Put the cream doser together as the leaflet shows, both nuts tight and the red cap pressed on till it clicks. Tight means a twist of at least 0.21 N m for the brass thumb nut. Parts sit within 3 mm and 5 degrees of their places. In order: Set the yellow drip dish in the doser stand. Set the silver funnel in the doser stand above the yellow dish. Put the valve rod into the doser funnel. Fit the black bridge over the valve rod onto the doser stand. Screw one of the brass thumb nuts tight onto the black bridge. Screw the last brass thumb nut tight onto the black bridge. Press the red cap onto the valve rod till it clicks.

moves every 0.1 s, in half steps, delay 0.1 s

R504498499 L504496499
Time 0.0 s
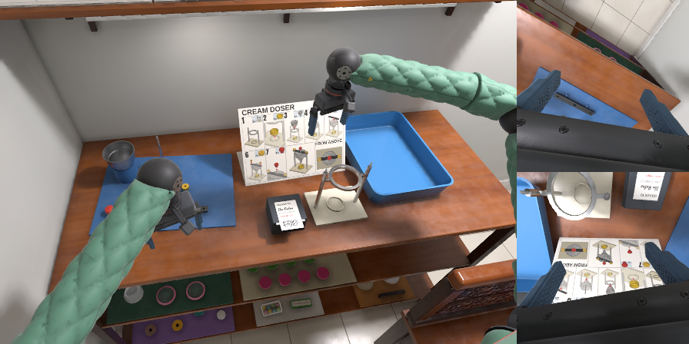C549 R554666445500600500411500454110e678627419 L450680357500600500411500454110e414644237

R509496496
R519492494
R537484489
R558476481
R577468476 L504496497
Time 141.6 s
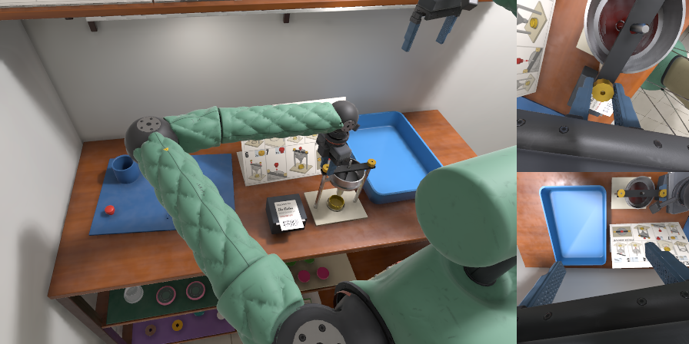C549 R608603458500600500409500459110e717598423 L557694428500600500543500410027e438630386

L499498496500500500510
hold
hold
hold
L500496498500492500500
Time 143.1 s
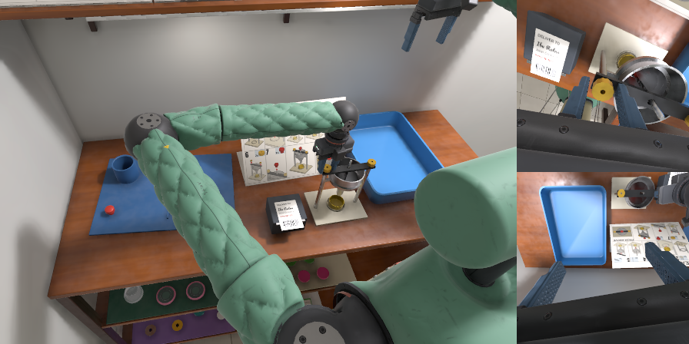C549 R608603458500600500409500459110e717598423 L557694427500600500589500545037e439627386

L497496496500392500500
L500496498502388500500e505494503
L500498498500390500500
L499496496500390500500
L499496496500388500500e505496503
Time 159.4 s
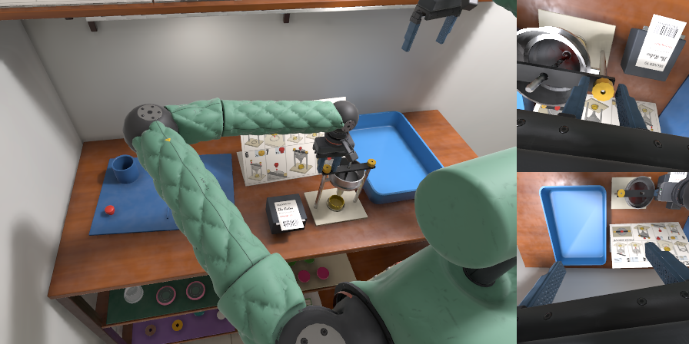C549 R608603458500600500409500459110e717598423 L557695428500600499401500484038e440621386

L499496496502500500463
hold
L499498496500500500500
hold
hold
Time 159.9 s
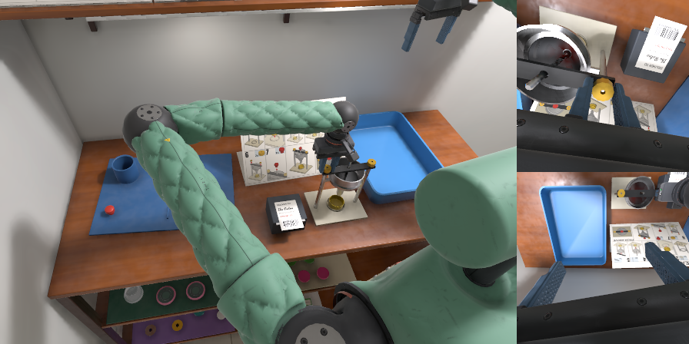C549 R608603458500600500409500459110e717598423 L557694427500600500402500480027e439621386

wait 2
L499498496500546500500
L499498496500590500500e505512505
L499498496500606500500
L499498496500606500500
L499498496500608500500e505516505
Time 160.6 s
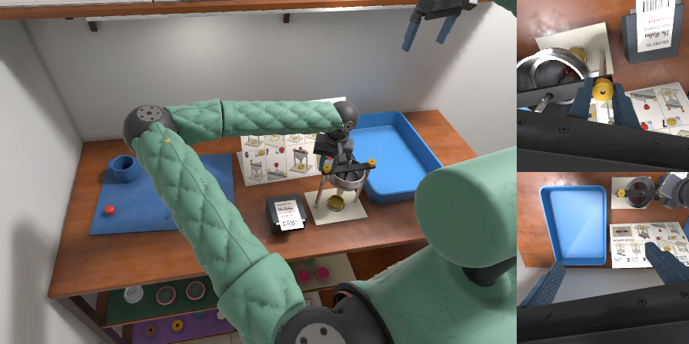C549 R608603458500600500409500459110e717598423 L557695427500600500405500532027e439622386

L499498496500608500500
L500498498500608500500
L500498498500608500500e505514505
L499498496500606500500
L499496496500606500500
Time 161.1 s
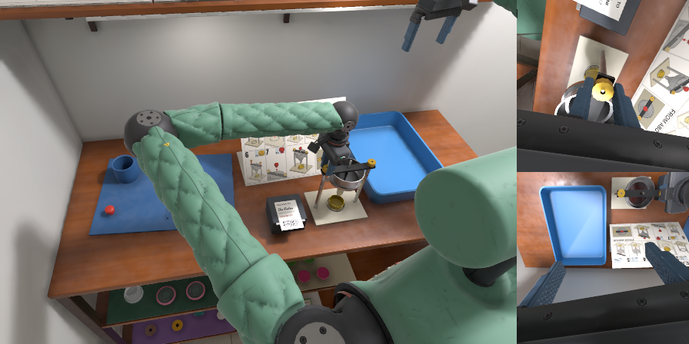C549 R608603458500600500409500459110e717598423 L557695427500600500478500598027e439625386

L499496496500608500500e503512504
L499496496500606500500
L499496496500606500500
L499496496500606500500e505516505
L499496496500608500500
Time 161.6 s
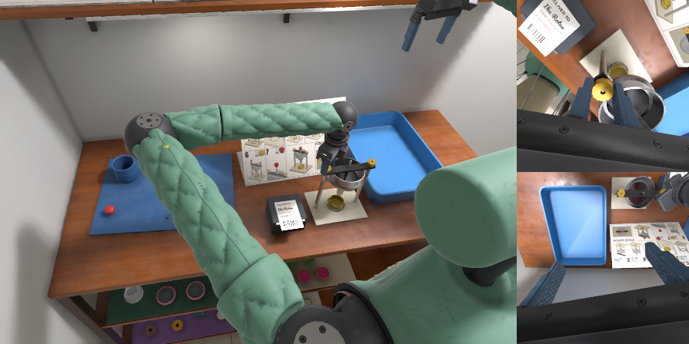C549 R608603458500600500409500459110e717598423 L557695427500600500570500571027e438627386

L499496496500610500500e503510504
L500496498500610500500
L500496498500602500500
L500496498500568500500
hold
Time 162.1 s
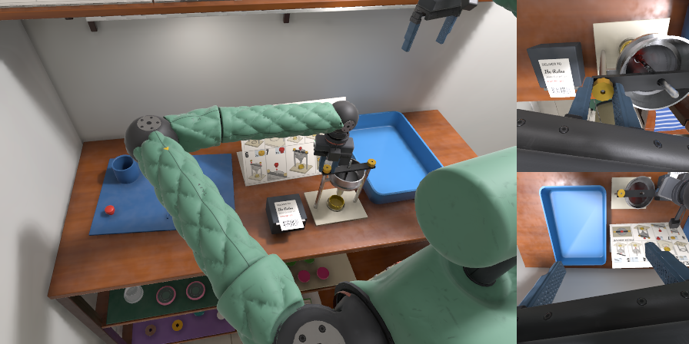C549 R608603458500600500409500459110e717598423 L557695427500600500600500491028e439629386

L499498496
hold
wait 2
L499498496500544500500e500506502
L499498496500588500500
L499498496500604500500e500508502
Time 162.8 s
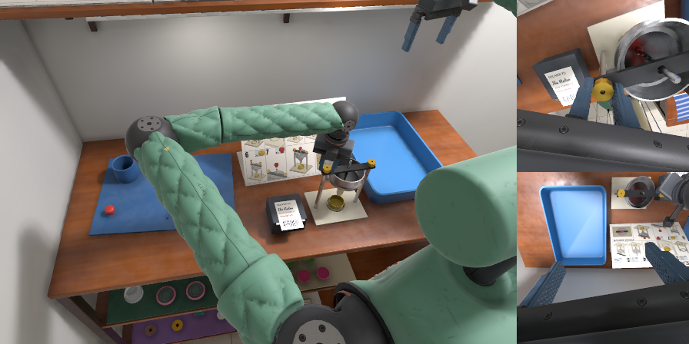C549 R608603458500600500409500459110e717598423 L557694427500600500591500459027e439629386

L500498498500598498500
L500498498500564498500
L500498498500524500500
hold
hold
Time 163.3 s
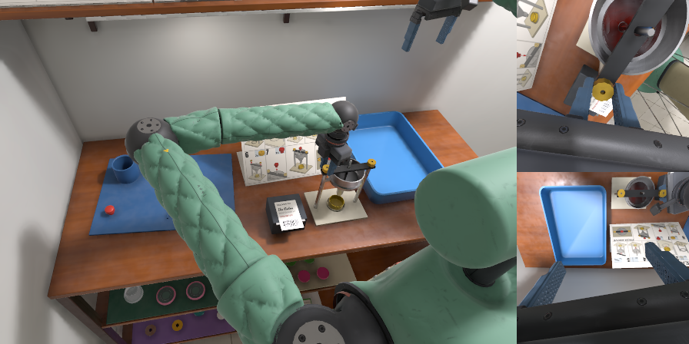C549 R608603458500600500409500459110e717598423 L557695427500600499548499412027e438630386

L499496496502502500520
hold
hold
L500498498500502500500
hold
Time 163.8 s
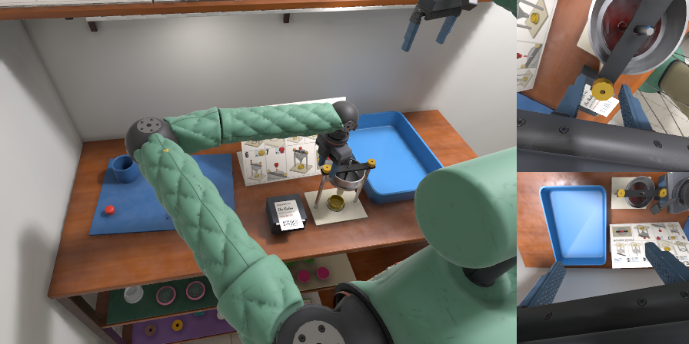C549 R608603459500600500409500459110e717598423 L557694427500600500548500412047e438630386

hold
hold
L499490496
L497480496500500500518
L495464493500498500500
L488454490
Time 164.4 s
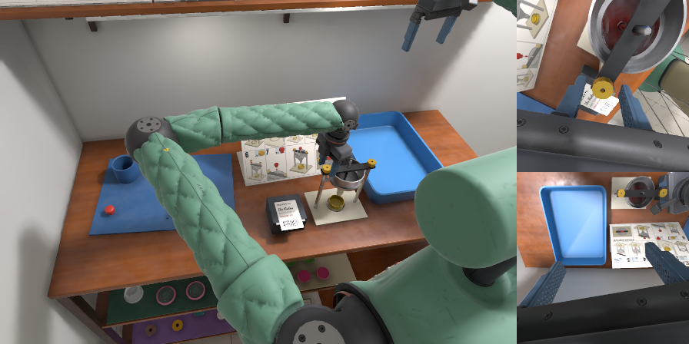C549 R608603459500600500409500459110e717598423 L557693427500600500547500412047e438629386

L471454485500492500500e476478480
L448464481500486500500e461482467
L423476480500482500500e442494450
L405490479500478500500e431504438
L395498485500476500500e428510430
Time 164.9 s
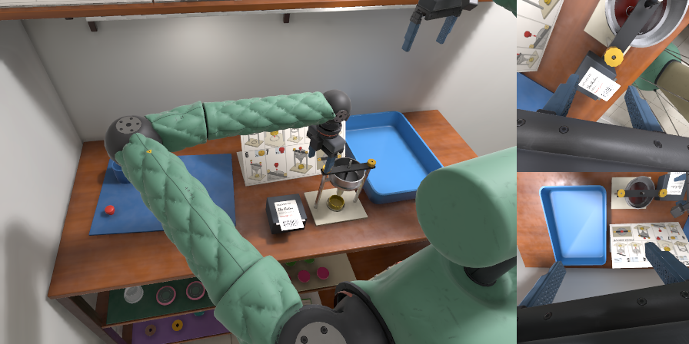C549 R608603458500600500409500459110e717598423 L546684424500600500555500417065e429624377

L392502488500476500500e431508425
L392504488500476500500
L392502488500476500500
L392502486500476500500
L392504486500476502500e451510424
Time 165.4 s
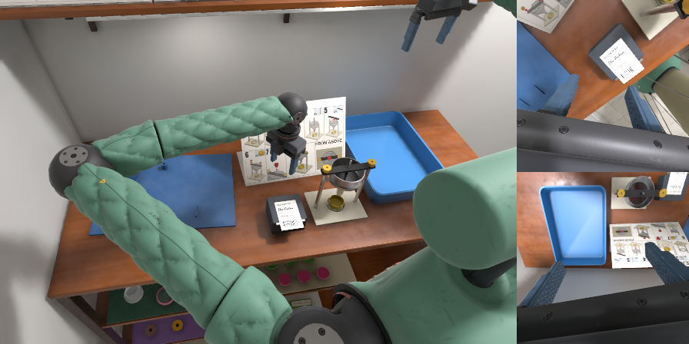C549 R608603458500600500409500459110e718599423 L517684421501600500573500431065e409626355

L394506487500476502500e455508425
L392506490500474500500e457508421
L393514492500476500500
L397520493500476500500
L397530493500476500500
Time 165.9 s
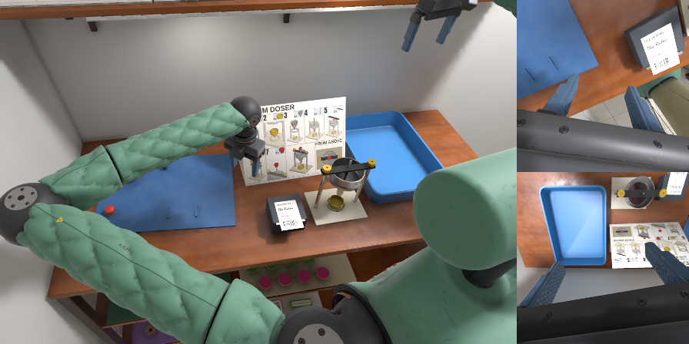C549 R608603458500600500409500459110e718599423 L488687419501600500586500450065e396628332

L399536494500476502500e477522441
L402540496500476502500e482518448
L402540498500476500500e485518452
L402542498500476500500
L398542497500474502500
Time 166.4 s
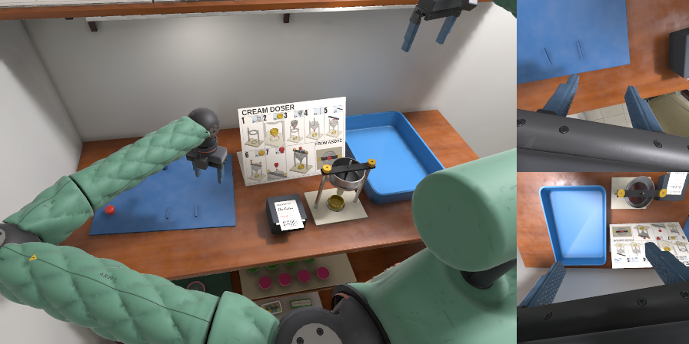C549 R608603458500600500409500459110e718599423 L461697418501600500596499471065e389633314

L400542496500476502500
L400542496500476500500
L402540498500476500500e495516472
L400542496500476502500e496510476
L402542498500476502500
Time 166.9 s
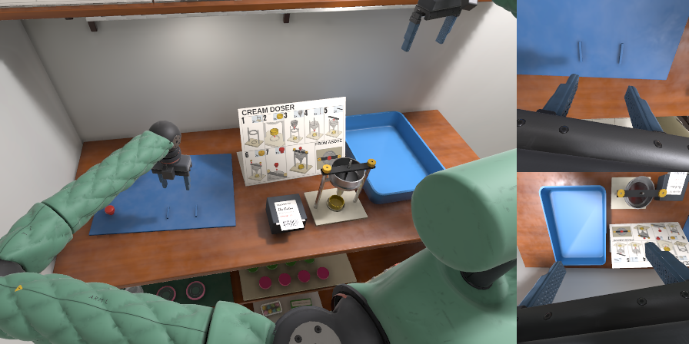C549 R608603458500600500409500459110e718599423 L434709418501600500600499493065e386639301

L402542498502474500500
L402540498502476500500
L400540498500476502500
L404540498500476502500e501512506
L404540498500476502500
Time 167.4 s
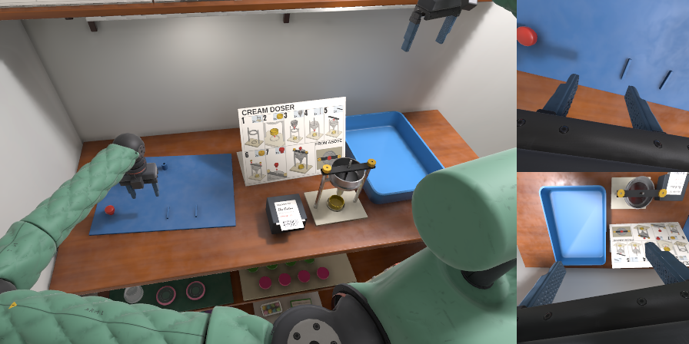C549 R608603458500600500409500459110e718599423 L409720418501600500599499514065e385643295

L402540498500476502500
L404542496500476502500
L414536498502478502500
L427528499502482500500e504514522
L449518499500488500500e504508524
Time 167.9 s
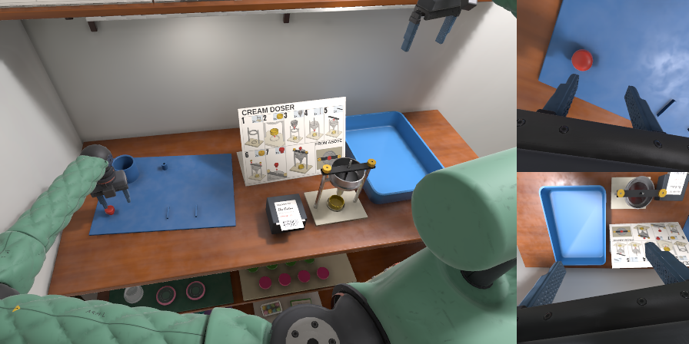C549 R608603458500600500409500459110e718599423 L382732418500600500593500536065e385647294

L471508499500492502500e504508520
L487504498e503506516
hold
hold
hold
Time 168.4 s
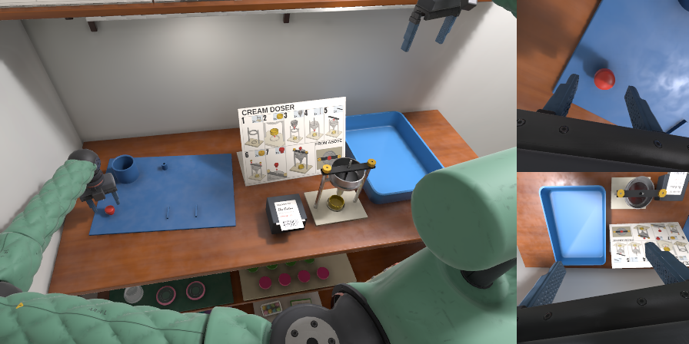C549 R608603458500600500409500459110e718599423 L372737418500600500590500544065e385648295

hold
hold
L504496499
hold
hold
L502496500
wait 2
L502502498
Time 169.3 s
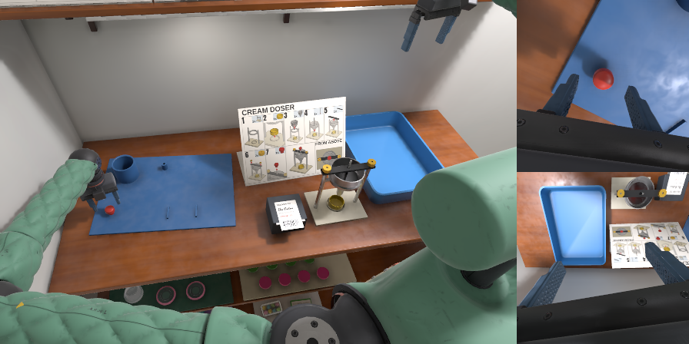C549 R608603458500600500409500459110e718599423 L372737418500600500590500544065e385648296

L502508500
L502518500
L502524500
L502528498
L502526498
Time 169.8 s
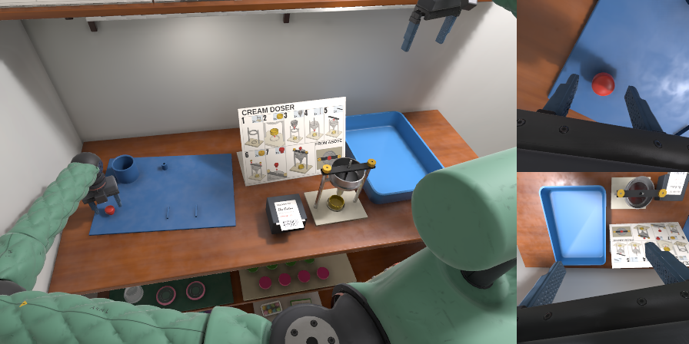C549 R608603458500600500409500459110e718599423 L372741418500600500590500544065e386649296

L502518500
L502508500
L502502498
L502498498
L502498498500498500460
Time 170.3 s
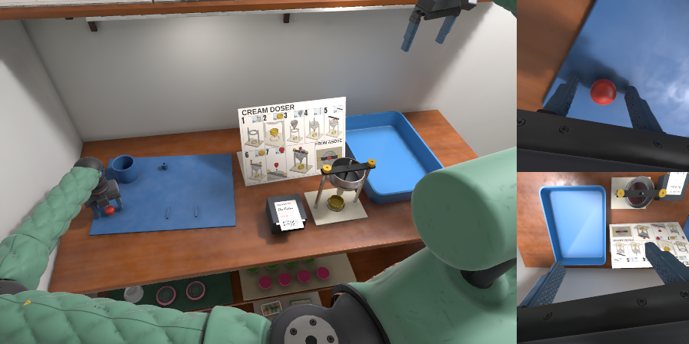C549 R608603458500600500409500459110e718599423 L372746418500600500590500544065e386651297

L502496500500498500460
L502496500500500500460
L502496498500500500460
L502498498500500500460
hold
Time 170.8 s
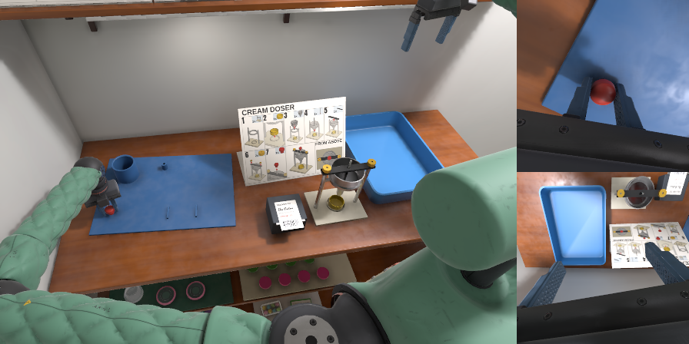C549 R608603458500600500409500459110e718599423 L373746418500600500589500545031e386651297

hold
hold
L502488498
L504478499
L516464499
L535454500e500482510
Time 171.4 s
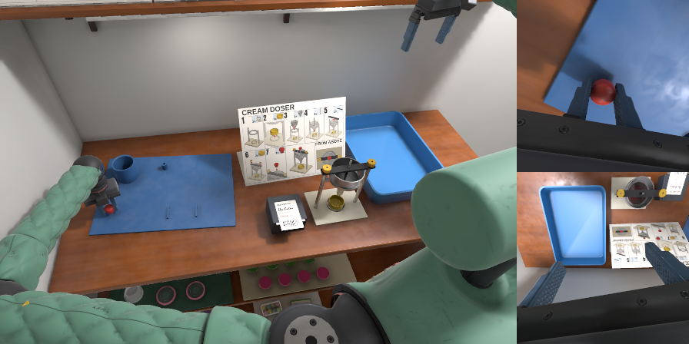C549 R608603458500600500409500459110e718599423 L373743418500600500589500545030e386651297

L557444502
L574442505
L586442504
L594444505
L596446504e502482524
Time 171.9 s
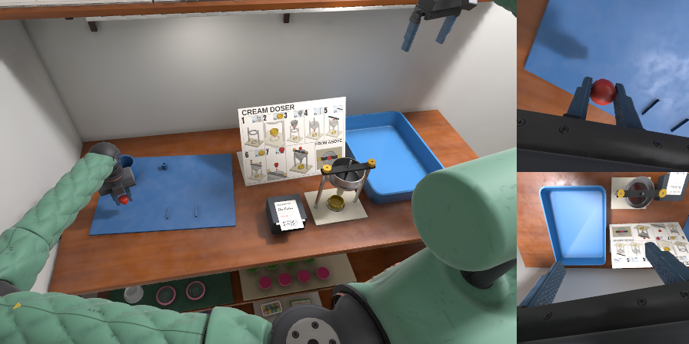C549 R608603458500600500409500459110e718599423 L388731419500600500589500545030e385646295

L594446505
L594444505
L594446505
L596446504
L594446503e505484540
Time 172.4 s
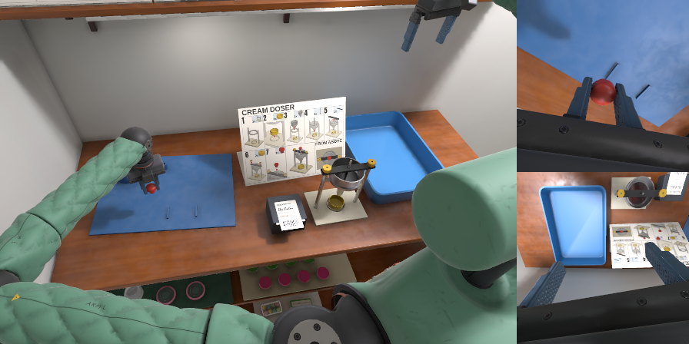C549 R608603458500600500409500459110e718599423 L417715421500600500589500545030e386641298

L594446503e508478545
L593446505
L596444504
L592448503
L594446505
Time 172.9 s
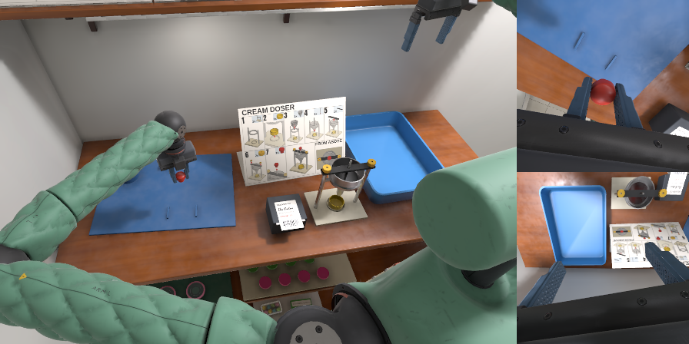C549 R608603458500600500409500459110e718599423 L440703422500600500589500545030e387636307

L594446503e518480562
L592446503e520476563
L592446503e522476565
L594446503e525476567
L594444503e527476568
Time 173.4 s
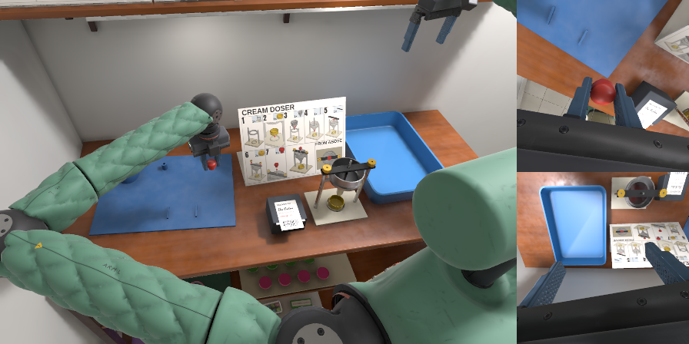C549 R608603458500600500409500459110e718599423 L468687424500600500589500545030e391630321

L594446503e532478573
L594448503e534478573
L594456503e538478574
L596464502e543476575
L600476504
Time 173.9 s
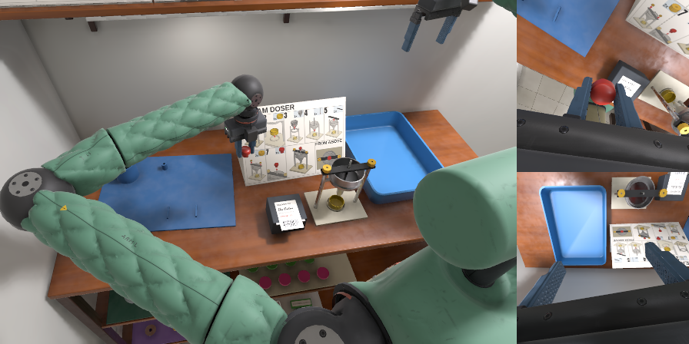C549 R608603458500600500409500459110e718599423 L491675425500600500589500545030e399622338

L602486503
L604492503
L602496503e560492580
L606498503e566492583
L609496504e570494583
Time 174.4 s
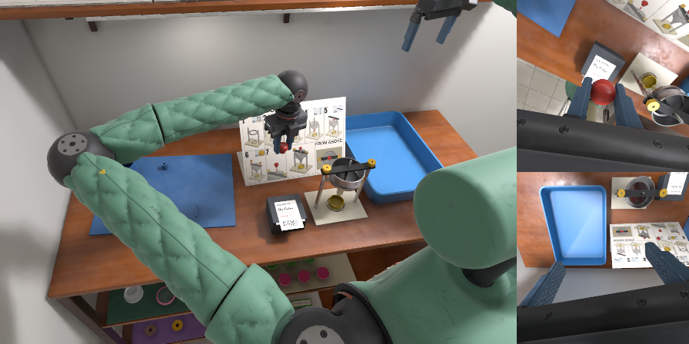C549 R608603459500600500409500459110e718599423 L522672427500600500589500545030e413618359

L607496505e574498580
L604498503e577498575
L604498503e581496572
L606498503
L602498503
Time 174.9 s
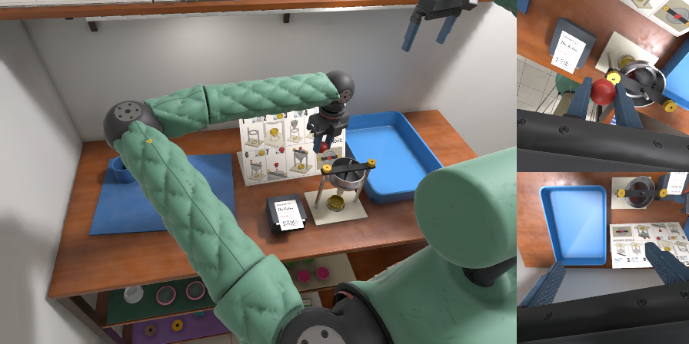C549 R608603459500600500409500459110e717598423 L552672429500600500589500545030e433614379

L600500502
L588502502e581502552
L571506501
L543508500
L520508498
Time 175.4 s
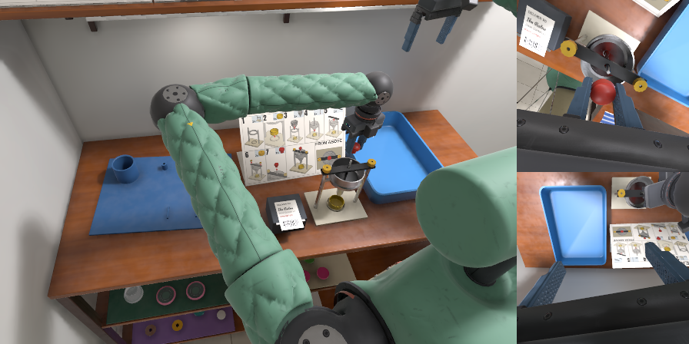C549 R608603459500600500409500459110e717598423 L574673430500600500589500545030e454613393

L506504497
hold
L499496496
hold
hold
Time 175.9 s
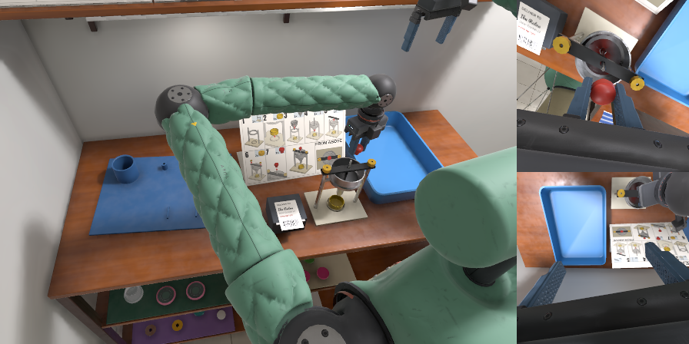C549 R608603458500600500409500459110e717598423 L577675430500600500589500545030e456614395

hold
L497498496
L495498495
hold
hold
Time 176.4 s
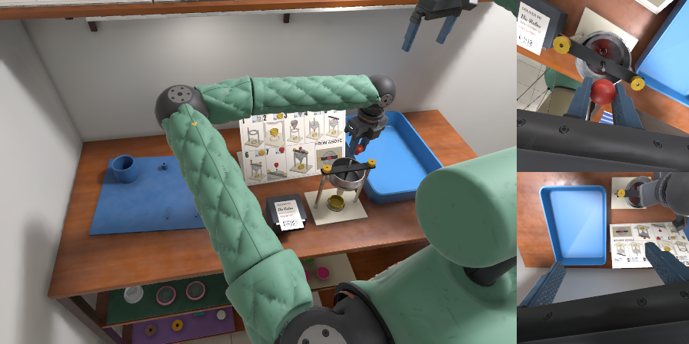C549 R608603458500600500409500459110e717598423 L577675430500600500589500545030e456614395

hold
hold
L499502496
L498508498
L498516500
L496524501
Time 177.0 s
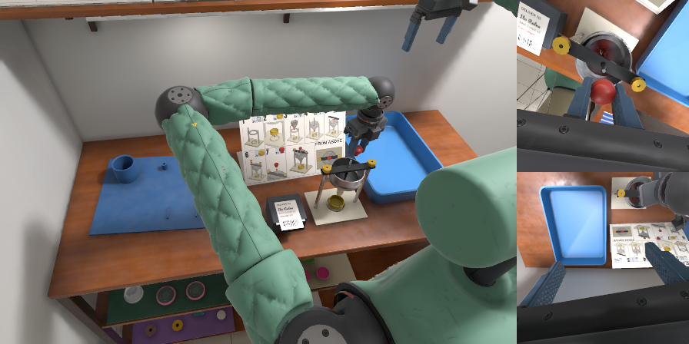C549 R608603458500600500409500459110e717598423 L577676430500600500589500545030e456615395

L496528501
L496526503
L498518502
L500510498
L499504496
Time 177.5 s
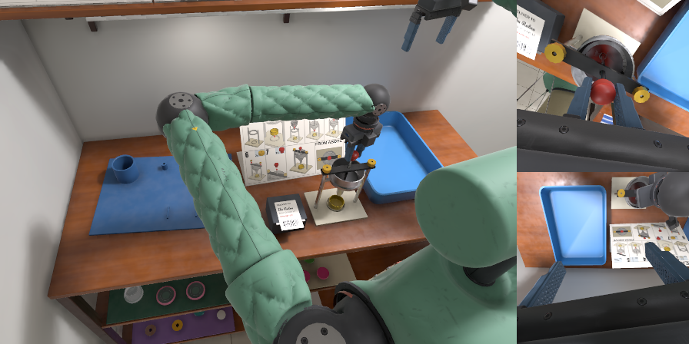C549 R608603459500600500409500459110e717598423 L576683432500600500589500545030e455620396

hold
hold
L498496498
hold
L498498498
hold
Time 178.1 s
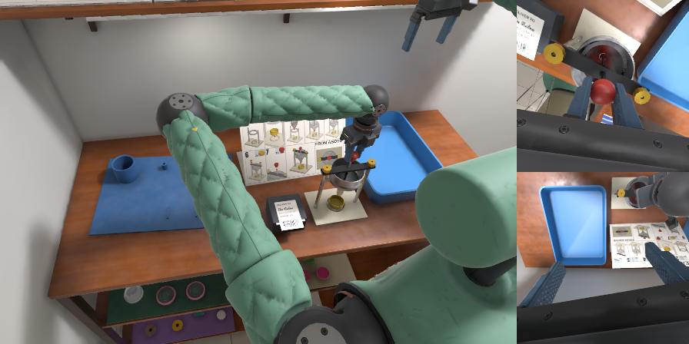C549 R608603458500600500409500459110e717598423 L576684432500600500589500545030e455620396

L498502498
L500504498e507506505
L499506496e509502504
L499506496e507508505
L499504496
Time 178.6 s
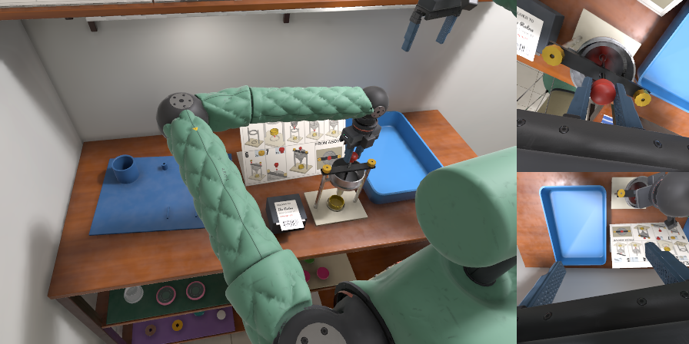C549 R608603458500600500409500459110e717598423 L576685432500600500589500545030e456620396

L500502498
hold
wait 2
L499498496
L499500496
L497502496
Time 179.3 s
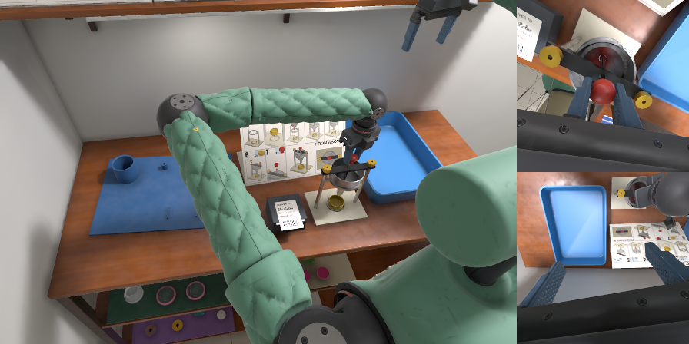C549 R608603458500600500409500459110e717598423 L576687432500600500589500545030e456621396

L497504496
L499504496
hold
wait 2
L498504498
L498506498
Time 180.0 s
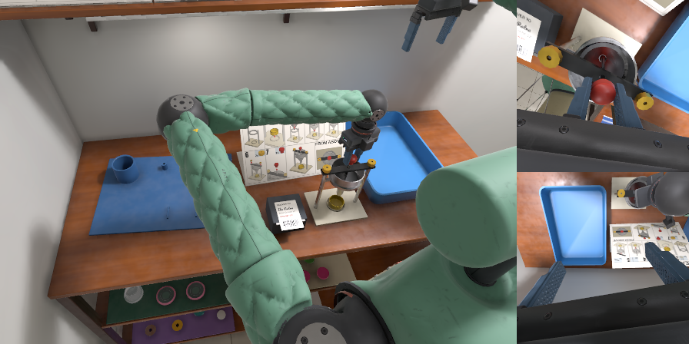C549 R608603458500600500409500459110e717598423 L576688432500600500589500545030e455621396

L499510496
L499512496
L497514496
L497516496
hold
